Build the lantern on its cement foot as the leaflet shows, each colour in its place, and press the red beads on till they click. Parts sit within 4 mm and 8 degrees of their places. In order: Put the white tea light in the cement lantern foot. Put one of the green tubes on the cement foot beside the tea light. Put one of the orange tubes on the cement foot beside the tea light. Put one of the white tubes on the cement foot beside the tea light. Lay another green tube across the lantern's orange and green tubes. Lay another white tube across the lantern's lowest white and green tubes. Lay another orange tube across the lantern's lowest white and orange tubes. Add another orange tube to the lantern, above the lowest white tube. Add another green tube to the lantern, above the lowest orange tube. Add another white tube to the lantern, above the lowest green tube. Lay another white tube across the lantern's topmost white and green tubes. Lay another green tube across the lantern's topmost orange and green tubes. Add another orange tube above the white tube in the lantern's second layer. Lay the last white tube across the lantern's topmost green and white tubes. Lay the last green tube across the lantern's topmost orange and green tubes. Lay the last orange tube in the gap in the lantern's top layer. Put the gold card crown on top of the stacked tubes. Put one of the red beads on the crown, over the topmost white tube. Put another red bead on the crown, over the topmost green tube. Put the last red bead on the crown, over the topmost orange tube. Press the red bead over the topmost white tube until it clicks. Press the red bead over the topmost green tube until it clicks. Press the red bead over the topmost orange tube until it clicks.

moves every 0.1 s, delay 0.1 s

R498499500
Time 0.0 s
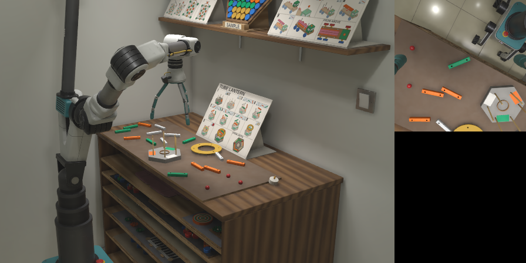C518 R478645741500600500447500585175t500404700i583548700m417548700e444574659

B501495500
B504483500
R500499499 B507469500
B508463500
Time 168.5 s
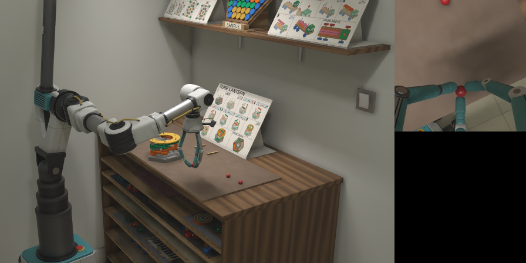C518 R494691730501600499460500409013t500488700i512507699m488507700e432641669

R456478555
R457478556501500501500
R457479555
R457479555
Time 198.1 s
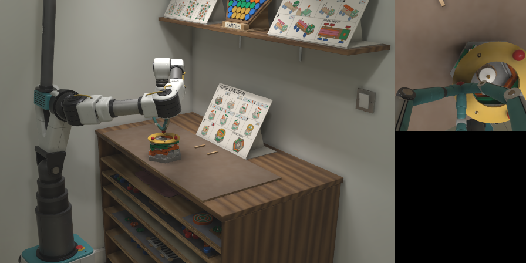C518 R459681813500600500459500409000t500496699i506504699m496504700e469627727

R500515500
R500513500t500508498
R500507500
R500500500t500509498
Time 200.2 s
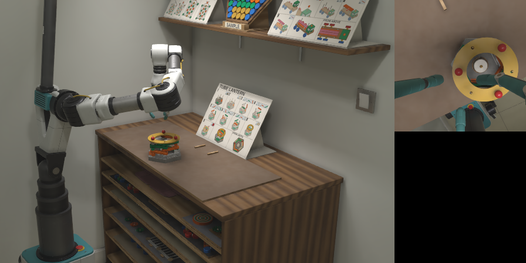C518 R456663811500600500460500409059t500464699i531518700m469518699e468619728

R473471483e491482488
R482483489
hold
hold
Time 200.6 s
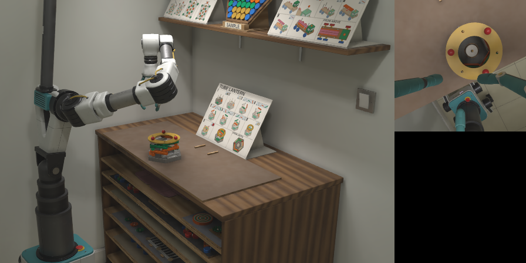C518 R448652805501600500460500409061t500463699i532518700m468518699e464610724

hold
hold
hold
hold
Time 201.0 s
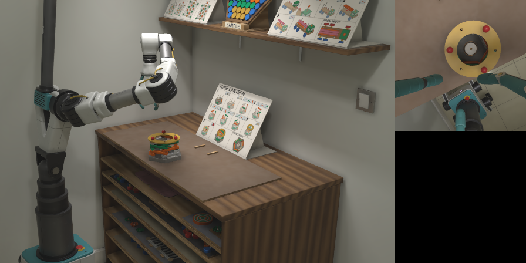C518 R447652805500600500460500409061t500463699i532518700m468518699e464610724

hold
hold
hold
hold
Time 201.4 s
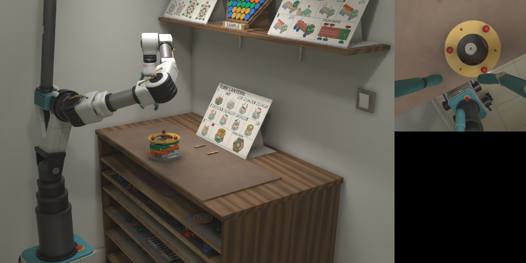C518 R447652805500600500460500409061t500463699i532518700m468518699e464610724

hold
hold
hold
hold
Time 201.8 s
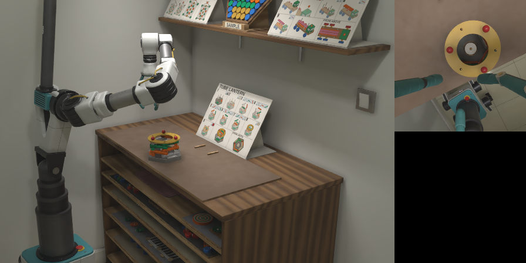C518 R447652805500600500460500409061t500463699i532518700m468518699e464610724

done
